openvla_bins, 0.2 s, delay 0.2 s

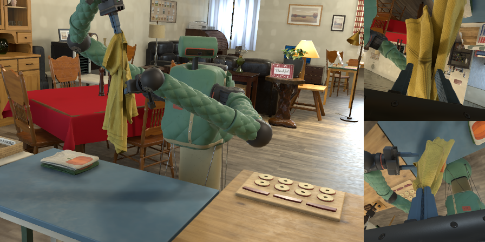R -262 -368 1581, 23 95 20, -70 2 71, 2. L -202 -122 1587, -46 13 88, -88 7 -48, 42. Base. Camera 746, 6 -97 -25

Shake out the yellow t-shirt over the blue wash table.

128 128 128 128 128 128 0 121 130 139 128 128 128 98 128 128 128
